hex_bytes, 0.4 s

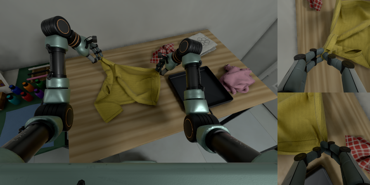R 113 563 511, -42 86 28, 13 -25 96, 0, tips 0 -2 142, 12 -1 143, -12 7 146. L -206 478 522, 38 87 32, 12 30 -95, 0, tips 0 5 142, 12 -7 145, -12 -7 145. Base. Head 0 57. Camera 1449, 0 84 54, 100 0 0

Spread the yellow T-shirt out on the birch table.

7E389A8DE79077A7D3FFF8008008008008008008008008007326FC96D92A6DD864FFF800800800800800800800800800800800800800800
